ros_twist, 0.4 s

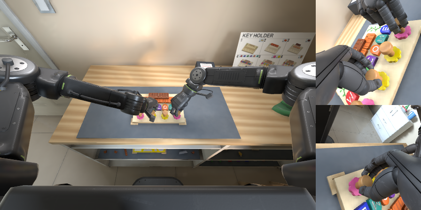R 445 -102 66, 0 -1 -100, -56 83 -1, 18, tips 11 24 104, 21 53 105, 5 56 105, -8 35 48, -18 34 43. L 447 29 66, 0 1 -100, -86 51 0, 21, tips 20 -23 104, 19 -58 105, 4 -55 105, -8 -35 48, -18 -34 44. Base. Head 0 54. Camera 128 0 569, 59 0 -81, 0 -100 0

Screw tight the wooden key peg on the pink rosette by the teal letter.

right_twist: {linear: {x: -0.001, y: 0.001, z: 0.002}, angular: {x: 0.00, y: 0.00, z: -0.08}}
right_gripper: {position: 0.003}
right_thumb: {thumb_x: 0.002, thumb_y: 0.001, thumb_z: -0.001}
right_index: {index_x: 0.000, index_y: 0.000, index_z: 0.000}
right_middle: {middle_x: 0.000, middle_y: 0.000, middle_z: 0.000}
right_ring: {ring_x: 0.000, ring_y: 0.000, ring_z: 0.000}
right_little: {little_x: -0.001, little_y: 0.002, little_z: -0.002}
left_twist: {linear: {x: -0.002, y: -0.001, z: 0.001}, angular: {x: 0.00, y: 0.00, z: 0.00}}
left_gripper: {position: 0.024}
left_thumb: {thumb_x: -0.001, thumb_y: 0.005, thumb_z: 0.001}
left_index: {index_x: 0.001, index_y: -0.004, index_z: 0.000}
left_middle: {middle_x: 0.000, middle_y: -0.007, middle_z: 0.001}
left_ring: {ring_x: 0.000, ring_y: 0.000, ring_z: 0.000}
left_little: {little_x: 0.000, little_y: 0.000, little_z: 0.000}
cmd_vel: {linear: {x: 0.000, y: 0.000}, angular: {z: 0.000}}
head: {pan: 0.00, tilt: 0.00}
